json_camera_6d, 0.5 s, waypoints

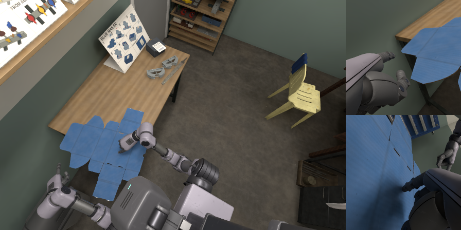R -304 186 1104, -52 10 85, -60 67 -44, 73, tips 13 -13 123, 26 105 124, 5 44 74, -11 40 66, -27 38 60. L -575 355 962, 6 23 97, 66 72 -21, 0, tips 33 -78 96, 30 -143 97, 5 -40 64, -11 -38 58, -27 -36 55. Base. Camera 1940, 10 -42 -90
{"right": {"position": [-0.304, 0.186, 1.104], "rotation": [0.611, 0.737, 0.288, -0.596, 0.668, -0.445], "gripper": 0.073, "thumb": [0.013, -0.013, 0.123], "index": [0.026, 0.105, 0.124], "middle": [0.005, 0.044, 0.074], "ring": [-0.011, 0.040, 0.066], "little": [-0.027, 0.038, 0.060]}, "left": {"position": [-0.575, 0.355, 0.962], "rotation": [0.746, -0.656, 0.113, 0.664, 0.718, -0.209], "gripper": 0.000, "thumb": [0.033, -0.078, 0.096], "index": [0.030, -0.143, 0.097], "middle": [0.005, -0.040, 0.064], "ring": [-0.011, -0.038, 0.058], "little": [-0.027, -0.036, 0.055]}, "base": [0.000, 0.000, 0.000]}

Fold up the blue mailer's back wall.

{"right": {"position": [-0.305, 0.189, 1.110], "rotation": [0.615, 0.737, 0.282, -0.596, 0.668, -0.446], "gripper": 0.070, "thumb": [0.020, -0.011, 0.124], "index": [0.026, 0.105, 0.125], "middle": [0.005, 0.044, 0.074], "ring": [-0.012, 0.040, 0.066], "little": [-0.027, 0.038, 0.059]}, "left": {"position": [-0.566, 0.420, 1.030], "rotation": [0.910, -0.414, 0.022, 0.414, 0.908, -0.057], "gripper": 0.000, "thumb": [0.033, -0.078, 0.096], "index": [0.030, -0.143, 0.097], "middle": [0.005, -0.040, 0.064], "ring": [-0.011, -0.038, 0.058], "little": [-0.026, -0.036, 0.055]}, "base": [0.000, 0.000, 0.000]}
